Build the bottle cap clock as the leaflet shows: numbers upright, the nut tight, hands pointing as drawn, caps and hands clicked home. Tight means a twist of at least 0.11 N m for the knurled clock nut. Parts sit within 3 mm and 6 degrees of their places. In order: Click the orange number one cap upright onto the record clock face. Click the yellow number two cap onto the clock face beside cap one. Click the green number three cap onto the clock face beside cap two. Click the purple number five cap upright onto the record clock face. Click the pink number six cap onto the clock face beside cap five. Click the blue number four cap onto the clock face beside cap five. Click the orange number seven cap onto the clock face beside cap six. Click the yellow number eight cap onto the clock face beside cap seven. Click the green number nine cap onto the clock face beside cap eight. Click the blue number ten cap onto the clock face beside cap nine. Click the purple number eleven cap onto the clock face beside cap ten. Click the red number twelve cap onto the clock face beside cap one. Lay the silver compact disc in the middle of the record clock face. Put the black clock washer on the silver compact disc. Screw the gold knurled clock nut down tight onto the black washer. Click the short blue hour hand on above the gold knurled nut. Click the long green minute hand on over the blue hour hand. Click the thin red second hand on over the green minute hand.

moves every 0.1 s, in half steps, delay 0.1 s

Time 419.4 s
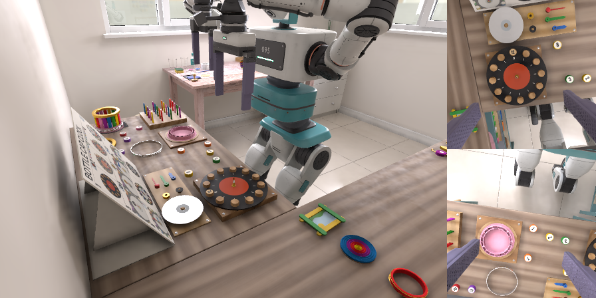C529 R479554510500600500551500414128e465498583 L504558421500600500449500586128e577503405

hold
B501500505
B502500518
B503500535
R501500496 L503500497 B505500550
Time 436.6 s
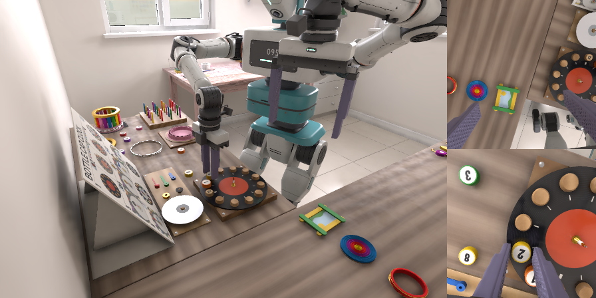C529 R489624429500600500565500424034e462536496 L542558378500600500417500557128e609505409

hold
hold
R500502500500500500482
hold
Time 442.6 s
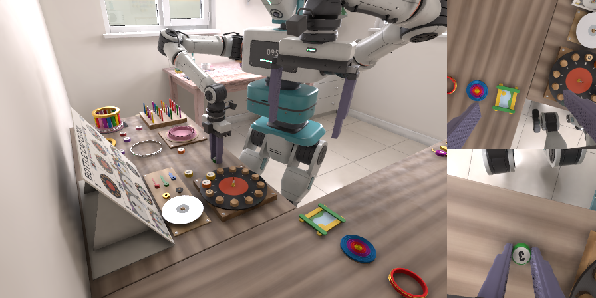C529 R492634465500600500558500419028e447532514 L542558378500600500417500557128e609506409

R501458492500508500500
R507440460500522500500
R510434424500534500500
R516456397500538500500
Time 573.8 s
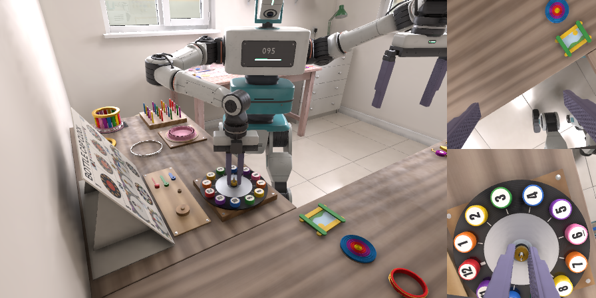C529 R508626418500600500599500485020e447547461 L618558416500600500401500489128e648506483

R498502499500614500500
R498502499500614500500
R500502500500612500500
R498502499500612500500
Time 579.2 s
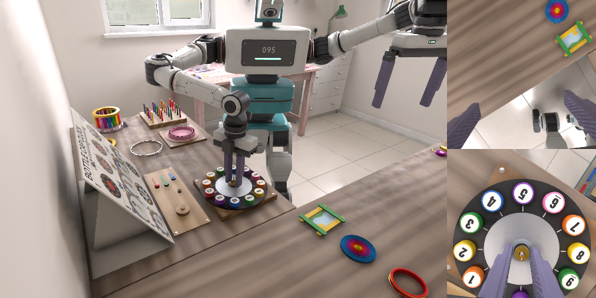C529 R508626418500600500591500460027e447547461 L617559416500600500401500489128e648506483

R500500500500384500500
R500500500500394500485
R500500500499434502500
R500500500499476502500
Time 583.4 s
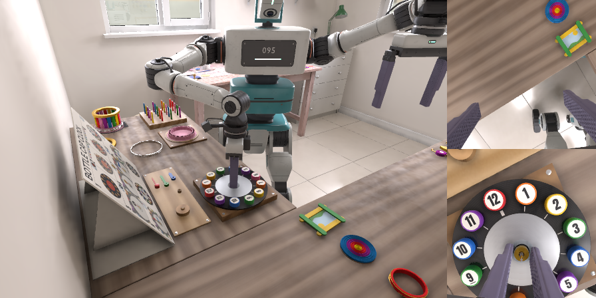C529 R508626418500600500506500600027e447550461 L617558416500600500401500489128e648506483

R500500500500408500500
R500500500500388500500
R500500500500386500500
R500500500500386500500
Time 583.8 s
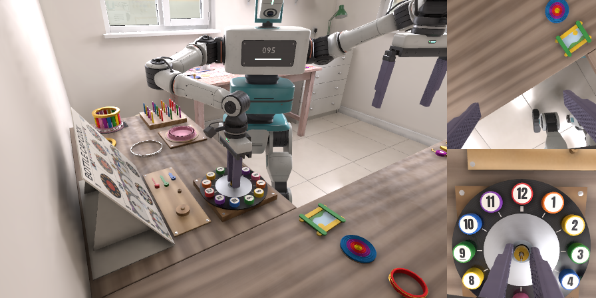C529 R508626418500600500443500582027e447549461 L617558416500600500401500489128e648506483

R500500500500384500500
R500500500500384500500
R500500500500384500500
R500500500500384500500
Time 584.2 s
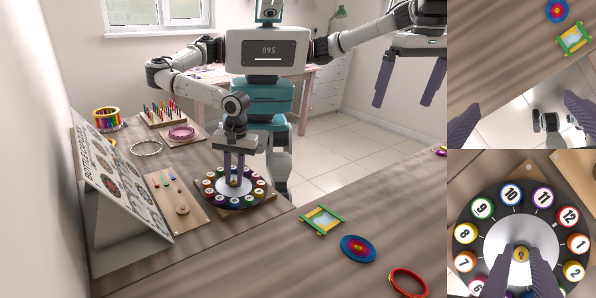C529 R508626418500600500400500509027e447549461 L617558416500600500401500489128e648506483

R500498500500386500500e501490498
R500498500500386500500
R500500500500384500500
R500502500500384500500
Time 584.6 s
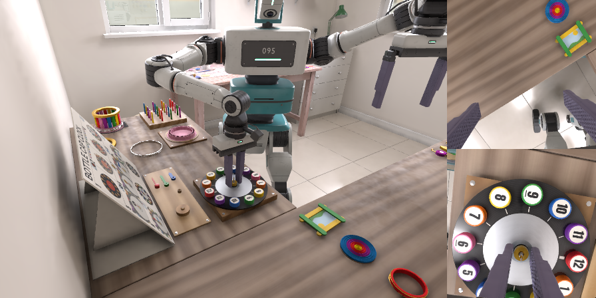C529 R508626418500600500429500430027e447548461 L618558416500600500401500489128e648506483

R500500500500386500500
R500500500500386500500
R500500500500384500500
R500500500500384500500
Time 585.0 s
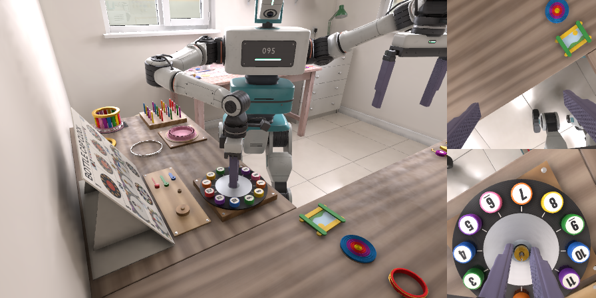C529 R508626418500600500508500400027e447547461 L617558416500600500401500489128e648506483

R500500500500384500500
R500500500502386501500e500490500
R500500500501386503500
R500498500499384502500
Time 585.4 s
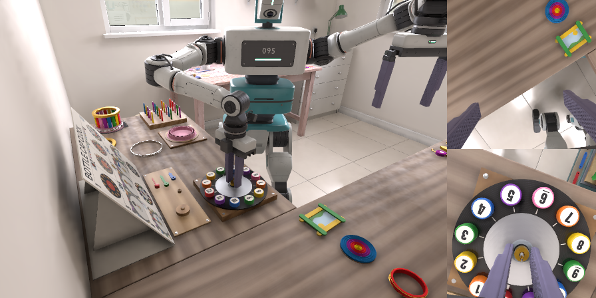C529 R508626418500600500581500441027e447546460 L617558416500600500401500489128e648506483

R500500500500384500500
R498500499500386500500
R500502500500394500485
R500502500500432500500
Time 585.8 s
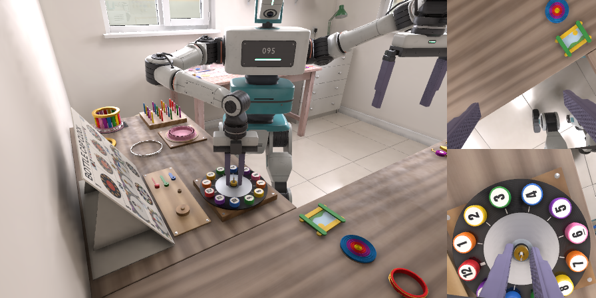C529 R508626418500600500597500524027e447546461 L617558416500600500401500489128e648506483

R500500500
hold
R500500500500500500500
hold
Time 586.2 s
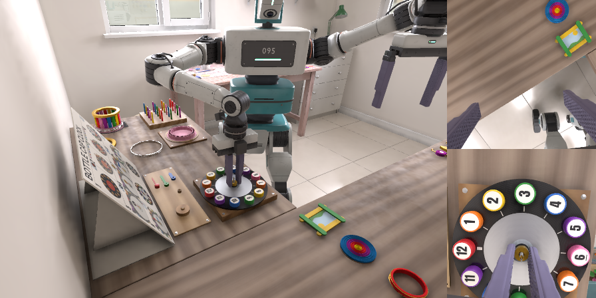C529 R508626418500600500591500542021e447546461 L617558416500600500401500489128e648506483

R500500500500508500500
R500500500500548500500
R500500500500590500500
R500500500500608500500
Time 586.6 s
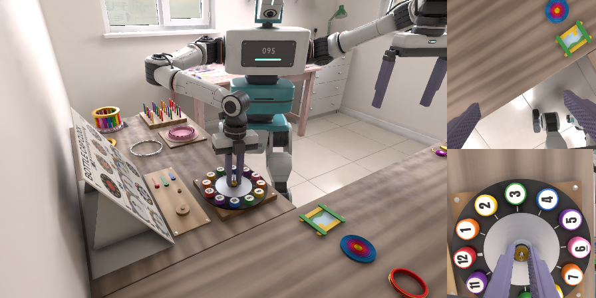C529 R508626418500600500598500519021e447546461 L617558416500600500401500489128e648506483

R500500500500612500500e500494500
R500500500500612500500
R500500500500612500500
R500500500500612500500
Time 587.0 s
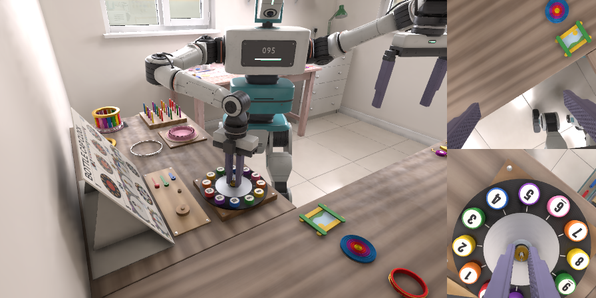C529 R508626418500600500580500440021e447546460 L617558416500600500401500489128e648506483

R500500500500612500500
R500500500500614500500
R500500500500614500500
R500500500498612499500
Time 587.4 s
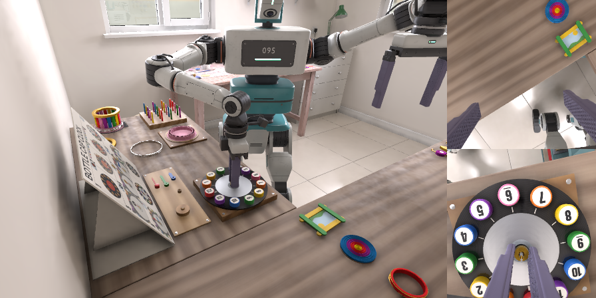C529 R508626418500600500496500400021e447547461 L617558416500600500401500489128e648506483

R500500500498612499500
R500500500500612500500e500498500
R500500500500612500500
R500500500500612500500
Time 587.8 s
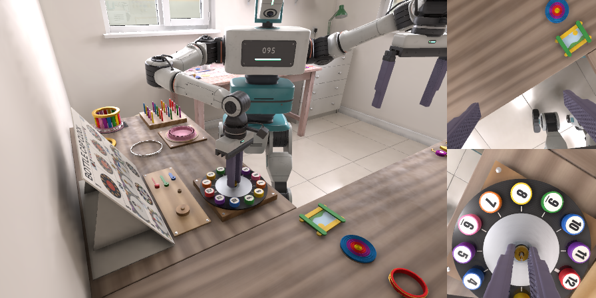C529 R508626418500600500423500436021e447548461 L618558416500600500401500489128e648506483

R500500500500614500500
R500500500498614499500
R500500500498612499500
R500500500500612500500
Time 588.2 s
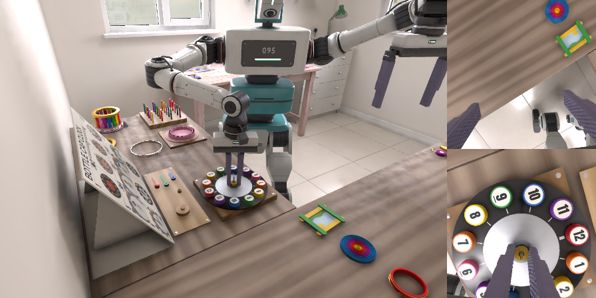C529 R508626418500600499401500516021e447549461 L617558416500600500401500489128e648506483

R500500500500612500500
R500500500500612500500e500498500
R500500500500614500500
R500500500500614500500
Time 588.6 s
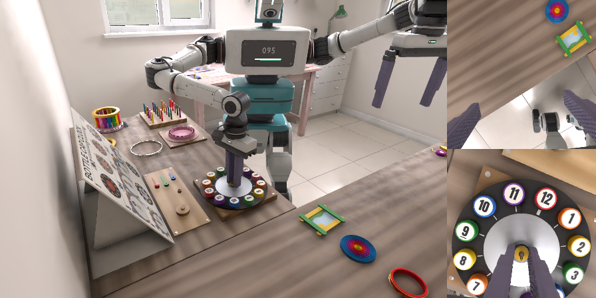C529 R508626418500600500438500579021e447549461 L617558416500600500401500489128e648506483

R499500502500604500500
R499500502500564500500
R499500502500524500500
hold
